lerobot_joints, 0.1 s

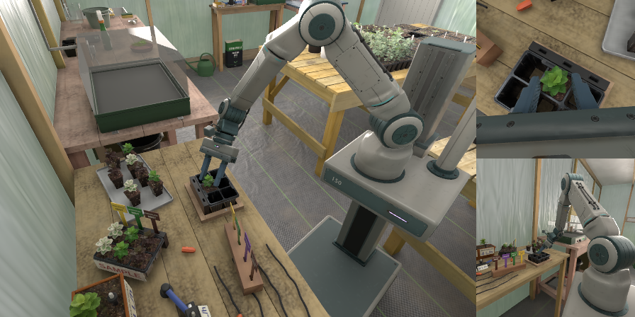R joints 42 39 -12 111 77 44 47, 492 -329 81, 60 19 -78, 31 -95 0, 43. Torso joints 533. Camera 861 200 682, -53 -57 -63, -74 67 1
{"j1.pos": 41.7, "j2.pos": 39.0, "j3.pos": -12.0, "j4.pos": 111.1, "j5.pos": 76.8, "j6.pos": 44.2, "j7.pos": 47.2, "grip.pos": 39, "t1.pos": 532.5}

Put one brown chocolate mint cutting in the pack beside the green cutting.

{"j1.pos": 40.6, "j2.pos": 35.8, "j3.pos": -13.0, "j4.pos": 111.7, "j5.pos": 75.0, "j6.pos": 44.3, "j7.pos": 51.4, "grip.pos": 39, "t1.pos": 532.6}
